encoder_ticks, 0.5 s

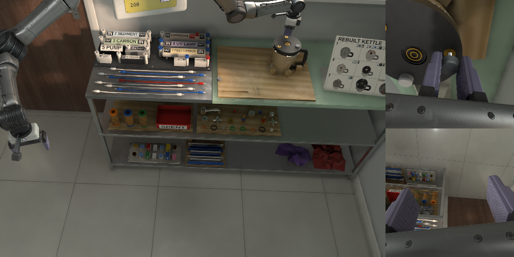R joints 33 62 -36 82 67 -87 8, 490 -539 365, 0 0 -100, 0 -100 0, 94. L joints -20 28 87 68 21 -94 152, -51 762 236, 0 0 -100, -84 54 0, 23. Torso joints 694. Base. Camera 1325 -182 1456, -57 17 -80, 26 97 2
2424,2756,1639,2978,2812,1057,2142,94,1824,2362,3040,2822,2289,973,3773,23,694,0,0,2048

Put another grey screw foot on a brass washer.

2424,2757,1639,2978,2813,1057,2142,94,1827,2362,3038,2804,2286,990,3768,20,694,0,0,2048
